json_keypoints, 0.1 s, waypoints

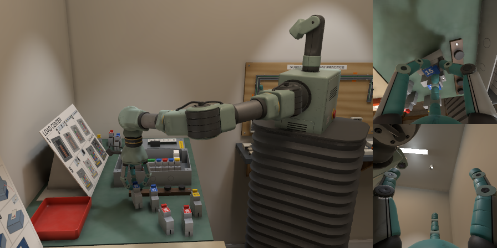R 205 -202 345, -1 15 99, 90 -43 7, 142, tips 0 -82 147, 71 41 147, -71 41 147. L 447 546 78, 0 0 -100, 80 -59 1, 22, tips 0 19 146, 17 -9 146, -17 -9 146. Base. Camera -259 1302 604, 52 -80 -29, -84 -55 1
{"right": {"points": [206.0, -220.2, 226.6, 132.1, -166.8, 339.1, 277.8, -236.8, 351.2], "thumb": [0.0, -81.9, 146.6], "index": [70.8, 40.9, 146.7], "middle": [-70.8, 40.9, 146.7]}, "left": {"points": [447.0, 546.8, 197.6, 464.4, 533.8, 77.7, 430.5, 558.9, 77.5], "thumb": [0.0, 18.5, 145.6], "index": [16.9, -9.1, 146.1], "middle": [-17.3, -9.2, 145.6]}, "base": [0.0, 0.0, 0.000]}

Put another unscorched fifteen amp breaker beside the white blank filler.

{"right": {"points": [205.2, -220.5, 226.4, 131.4, -167.8, 339.3, 277.4, -237.4, 350.8], "thumb": [0.0, -81.8, 146.7], "index": [70.7, 40.8, 146.8], "middle": [-70.7, 40.8, 146.8]}, "left": {"points": [454.3, 518.3, 291.9, 466.1, 509.9, 172.0, 443.9, 526.4, 171.8], "thumb": [0.0, 6.6, 140.1], "index": [-0.9, 0.6, 136.4], "middle": [-0.2, -0.4, 136.2]}, "base": [0.3, -0.1, 0.000]}
